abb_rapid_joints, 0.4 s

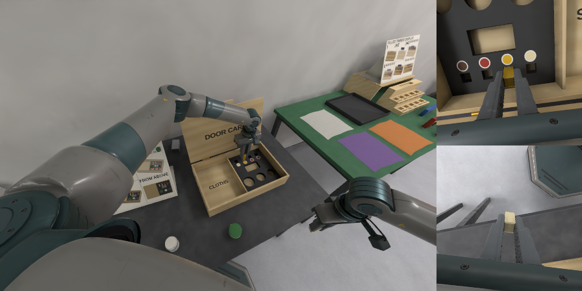R joints 58 53 -78 137 -114 94 -125, 402 -238 148, 0 -1 -100, -43 90 0, 17. L joints 80 17 -109 71 -92 66 -79, 686 99 65, 0 0 -100, -71 70 0, 17. Torso joints 829. Base. Head 22 48. Camera 130 28 752, 62 25 -75, 38 -93 0
T_ROB_R: MoveAbsJ [57.9,53.2,-78.3,136.6,-113.7,93.9,-124.8], vmax, fine, tool0;
T_ROB_R: g_MoveTo 17.0;
T_ROB_L: MoveAbsJ [80.5,17.0,-109.5,70.8,-91.9,66.0,-79.0], vmax, fine, tool0;
T_ROB_L: g_MoveTo 17.0;
Set_torso [829.2];
Set_base [0.0,0.0,0.0];
Set_head [22.0,48.0];

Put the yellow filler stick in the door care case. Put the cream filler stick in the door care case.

T_ROB_R: g_MoveTo 12.3;
T_ROB_L: MoveAbsJ [79.6,16.6,-109.7,69.9,-92.3,65.3,-79.3], vmax, fine, tool0;
T_ROB_L: g_MoveTo 12.3;
Set_base [-0.1,0.1,0.0];
